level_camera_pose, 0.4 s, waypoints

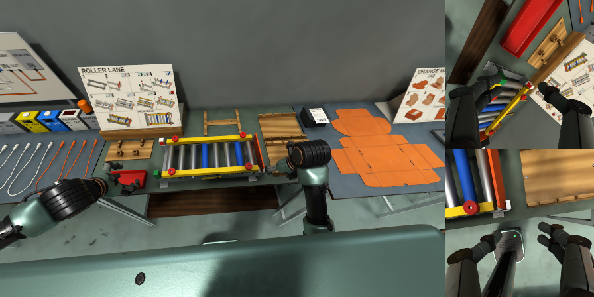R 223 586 278, -2 97 23, 100 2 -2, 59, tips 0 -38 145, 12 38 146, -12 38 146. L -348 547 249, -5 80 60, -61 -50 61, 60, tips 0 39 145, 12 -38 147, -12 -38 147. Base. Camera 731, 0 83 56, 100 0 0
R556647320498597523600502498059t500500500i500500500m500500500 L413637312495580560439450561060t500500500i500500500m500500500 B500500500

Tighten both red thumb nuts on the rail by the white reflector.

R562650309498598520600502500060i500501500 Lt500500501i500499500
